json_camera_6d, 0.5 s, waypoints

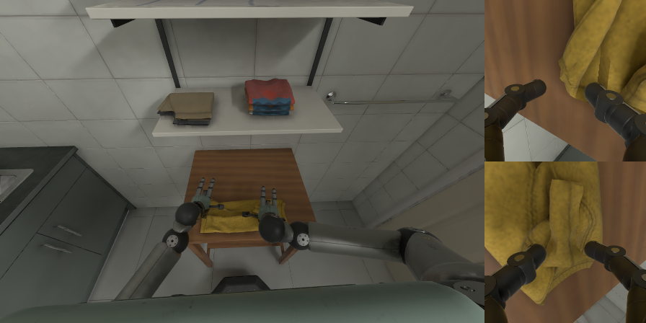R 104 221 693, 8 13 99, 10 -99 12, 34, tips 0 -27 145, 23 103 129, 0 25 147, -23 97 134. L -162 187 743, 4 8 100, -5 100 -8, 35, tips 0 27 145, 23 -102 129, 0 -25 147, -23 -103 129. Base. Head -3 49. Camera 1507, 0 -66 -75
{"right": {"position": [0.104, 0.221, 0.693], "rotation": [-0.992, -0.085, 0.094, 0.097, -0.988, 0.121], "gripper": 0.034, "thumb": [0.000, -0.027, 0.145], "index": [0.023, 0.103, 0.129], "middle": [0.000, 0.025, 0.147], "ring": [-0.023, 0.097, 0.134]}, "left": {"position": [-0.162, 0.187, 0.743], "rotation": [0.998, 0.051, -0.044, -0.054, 0.995, -0.080], "gripper": 0.035, "thumb": [0.000, 0.027, 0.145], "index": [0.023, -0.102, 0.129], "middle": [0.000, -0.025, 0.147], "ring": [-0.023, -0.103, 0.129]}, "base": [0.000, 0.000, 0.000], "head": [-0.052, 0.849]}

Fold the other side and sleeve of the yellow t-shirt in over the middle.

{"right": {"position": [0.104, 0.205, 0.678], "rotation": [-1.000, -0.011, 0.020, 0.015, -0.973, 0.232], "gripper": 0.033, "thumb": [0.000, -0.026, 0.145], "index": [0.023, 0.103, 0.129], "middle": [0.000, 0.024, 0.146], "ring": [-0.023, 0.102, 0.129]}, "left": {"position": [-0.159, 0.172, 0.724], "rotation": [1.000, -0.005, -0.004, 0.004, 0.975, -0.222], "gripper": 0.033, "thumb": [0.000, 0.026, 0.145], "index": [0.023, -0.102, 0.129], "middle": [0.000, -0.024, 0.147], "ring": [-0.023, -0.103, 0.129]}, "base": [0.000, 0.000, 0.000], "head": [-0.052, 0.849]}
